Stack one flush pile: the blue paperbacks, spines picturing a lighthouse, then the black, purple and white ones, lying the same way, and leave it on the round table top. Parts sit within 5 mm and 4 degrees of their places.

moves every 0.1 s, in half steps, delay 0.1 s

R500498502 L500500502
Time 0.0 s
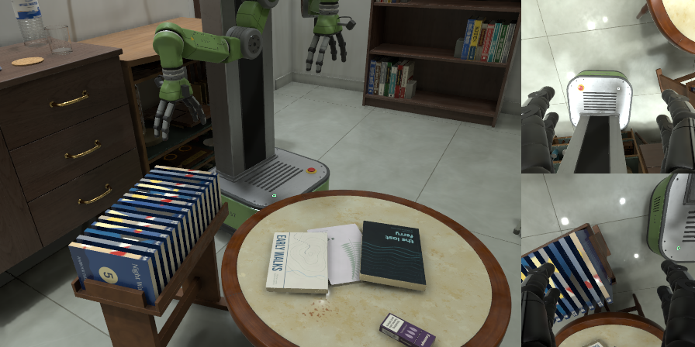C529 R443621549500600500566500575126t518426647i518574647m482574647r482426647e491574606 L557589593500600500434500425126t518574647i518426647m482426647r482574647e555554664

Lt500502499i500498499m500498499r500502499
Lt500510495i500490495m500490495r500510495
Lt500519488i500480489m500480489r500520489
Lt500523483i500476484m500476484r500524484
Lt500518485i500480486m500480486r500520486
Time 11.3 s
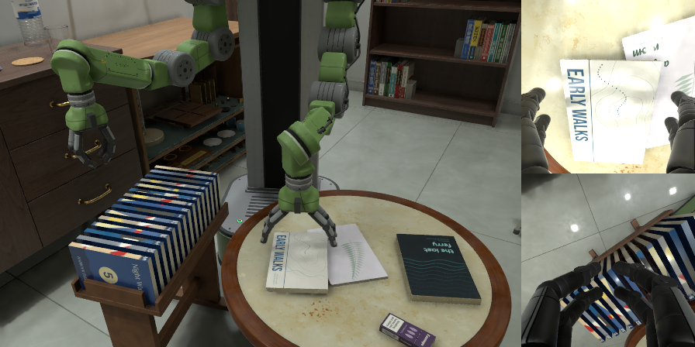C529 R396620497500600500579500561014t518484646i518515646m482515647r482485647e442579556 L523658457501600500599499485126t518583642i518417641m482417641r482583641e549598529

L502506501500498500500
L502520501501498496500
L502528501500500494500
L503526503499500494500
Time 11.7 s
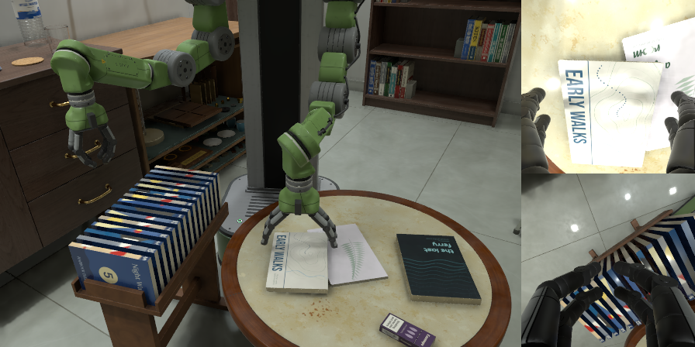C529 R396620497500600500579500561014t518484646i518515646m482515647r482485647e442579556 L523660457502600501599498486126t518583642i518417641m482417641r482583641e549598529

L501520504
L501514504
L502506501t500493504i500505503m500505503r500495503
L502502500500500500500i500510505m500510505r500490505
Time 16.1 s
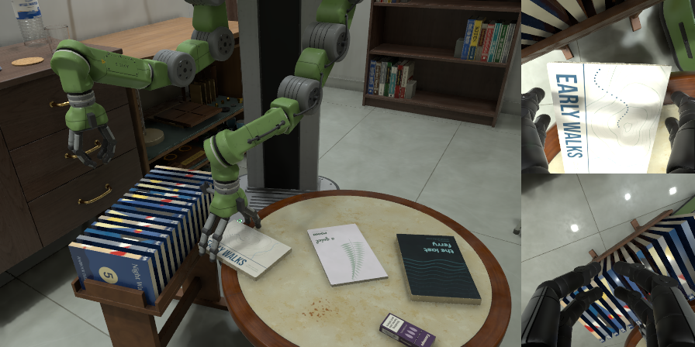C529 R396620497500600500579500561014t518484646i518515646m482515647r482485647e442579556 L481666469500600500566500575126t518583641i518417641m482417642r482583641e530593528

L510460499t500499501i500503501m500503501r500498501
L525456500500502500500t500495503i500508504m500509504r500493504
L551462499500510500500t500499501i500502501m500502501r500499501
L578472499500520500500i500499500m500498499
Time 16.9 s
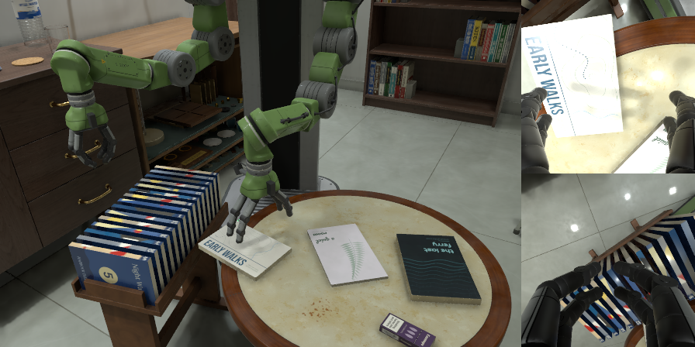C529 R396620497500600500579500561014t518484646i518515646m482515647r482485647e442579555 L503654468499600499579501561126t518581642i518419642m482419642r482581642e543599535

L611502496500538498500
L611502498500538498500
L611504498501536498500
L607508497501532498500
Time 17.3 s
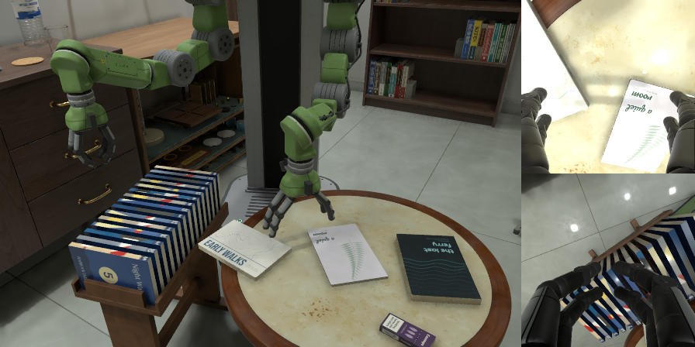C529 R396620497500600500579500561014t518484646i518515646m482515647r482485647e442578556 L530655468499600499595501532126t518582642i518419642m482418642r482582642e555602541

L592516497500524498500
L570526499500514498500
L543524499500506498500
hold
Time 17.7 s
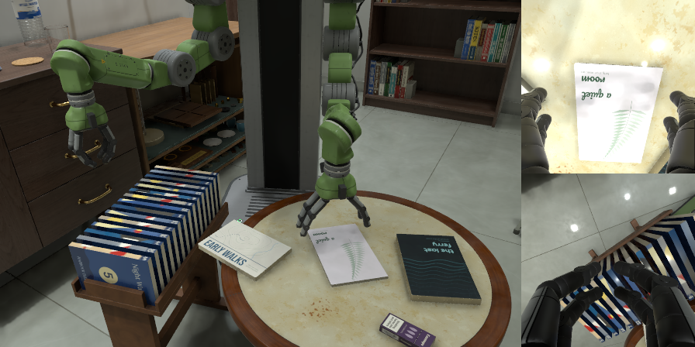C529 R396620497500600500579500561014t518484646i518515646m482515647r482485647e442578555 L547658467499600500598501518126t518582642i518419642m482418642r482582642e559603543

L504502501
hold
hold
L499514502500502500500
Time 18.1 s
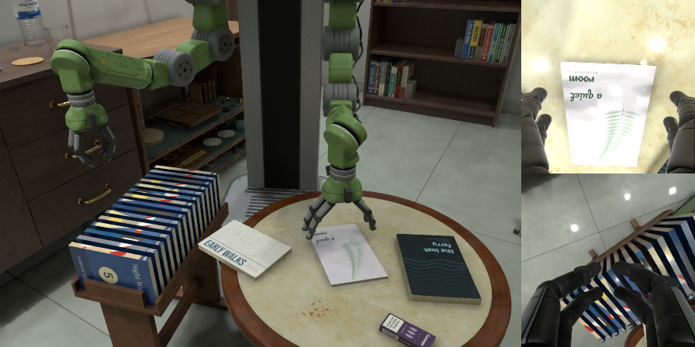C529 R396620497500600500579500561014t518484646i518515646m482515647r482485647e442578555 L549660467500600500598500517126t518582642i518419642m482418642r482582642e560604544

L499526504
L499528504500502500500
L499524502
L499516502
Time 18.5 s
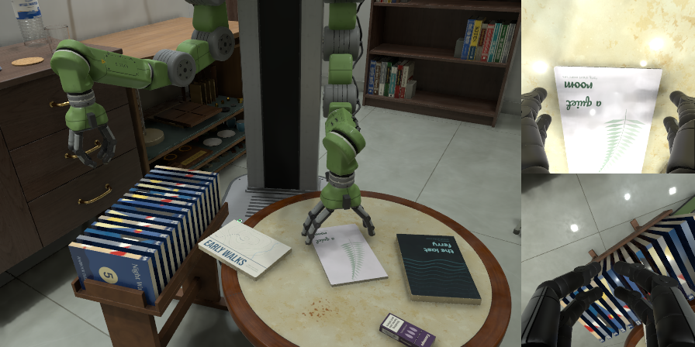C529 R396620497500600500579500561014t518484646i518515646m482515647r482485647e442578555 L549665468500600500599500516126t518582642i518419642m482418642r482582642e560604544

L500510502t500497502i500503502m500501501r500497502
Lt500491504i500508504m500507504r500491504
Lt500489504i500511504m500511505r500489504
L500500502i500505503m500510504r500495503
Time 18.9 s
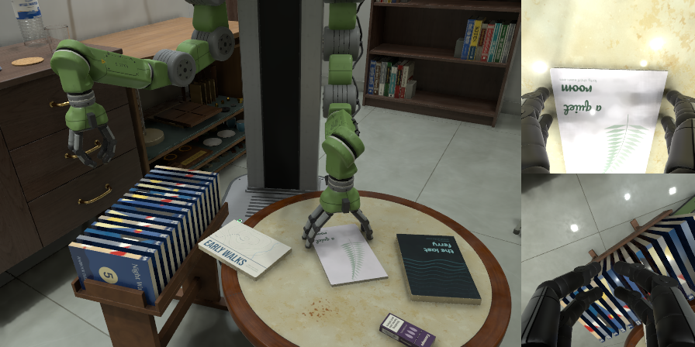C529 R396620497500600500579500561014t518484646i518515646m482515647r482485647e442578555 L549667468500600500599500516126t518574645i518425645m482424645r482575645e560605544

Lt500498501i500503501m500503502r500497501
Lt500506498i500506502m500505502r500494502
Lt500501500i500513504m500512504r500487504
Lt500495502i500519505m500519505r500481505
Lt500492503i500520505m500520505r500479505
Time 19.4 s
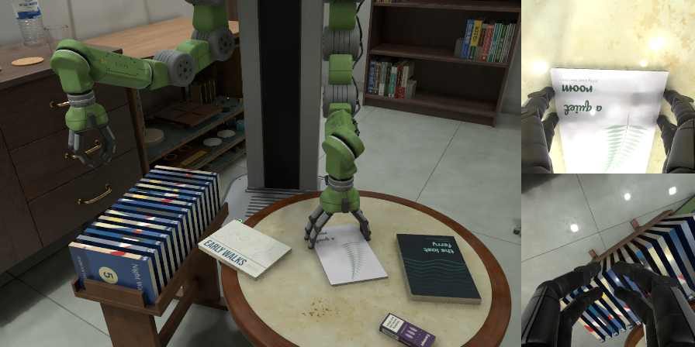C529 R396620497500600500579500561014t518484646i518515646m482515647r482485647e442578555 L548667468500600500599500516126t518575645i518429647m482429647r482574646e560605544

hold
Lr500478505
L500500515
L498500532
L494502549i500517504
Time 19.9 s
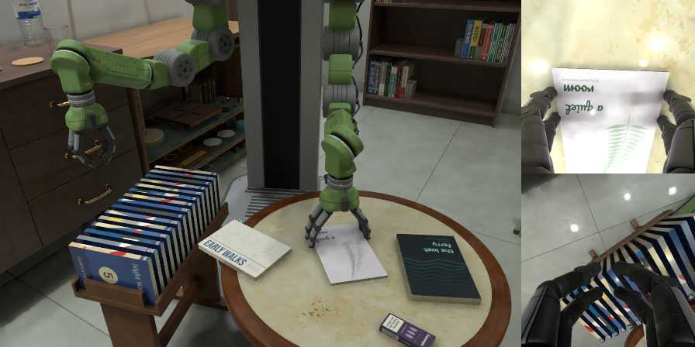C529 R396620497500600500579500561014t518484646i518515646m482515647r482485647e442578555 L548666470501600499599500516126t518575645i518431648m482430648r482573646e560605547

L490506567i500515503m500516504
L489510585t500491504i500515501m500517501r500479503
L488510596503496503500t500490504r500478503
L489508594503480503500i500514501
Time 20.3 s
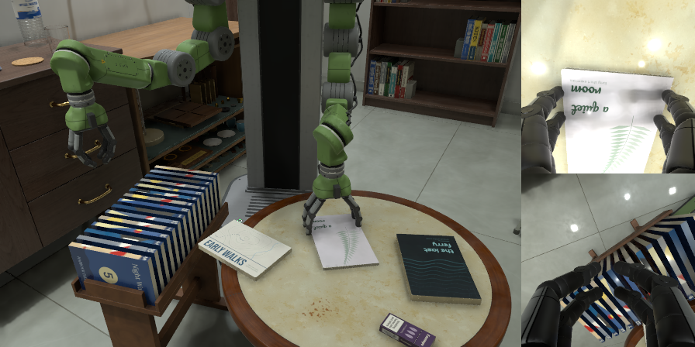C529 R396620497500600500579500561014t518484646i518515646m482515647r482485647e442578555 L546666486502600499599498516119t518573647i518438649m482436648r482570646e562607562

L491508585501460506500t500491502i500512501m500514501r500479503
L497512577501452506500t501496501i500505500m500508501r500487502
L505512569501448506500t501498501i500501500m500504501r500490502
L521512557501446506500t501499501i500499500m500502501r500493502
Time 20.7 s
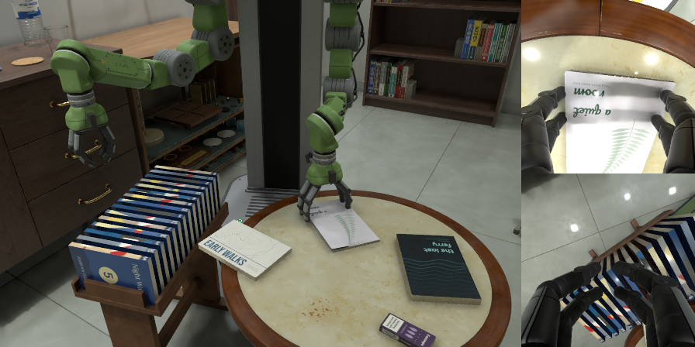C529 R396620497500600500579500561014t518484646i518515646m482515647r482485647e442578555 L545666502503600499589498546115t518572647i518441648m482438648r482566647e566607576

L532510545501446506500t501500500i500498499m500501500r500494501
L543512530500448506500t501501500i500497499m500499500r500496501
L549512514498448507500i500497499r500497501
L552512503499446504500t500501499i500497499r500498501
